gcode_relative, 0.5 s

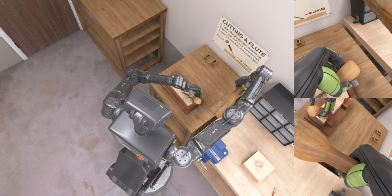R 608 -310 1100, -18 -37 -91, 21 89 -40, 0, tips 15 45 121, 22 48 125, 5 42 121, -12 47 122, -27 47 108. L 471 -102 985, -20 -39 -90, -91 41 3, 32, tips 15 -22 124, 22 -70 126, 4 -68 125, -12 -64 121, -27 -66 109. Base. Camera -173 -203 2278, 33 26 -91, 59 -81 -2

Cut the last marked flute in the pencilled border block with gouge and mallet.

T1 G91 G1 X0.0 Y0.0 Z0.0 A0.0 B0.0 C0.0 S0.2
T2 G91 G1 X0.6 Y0.7 Z-1.3 A0.0 B0.0 C0.0 S17.4
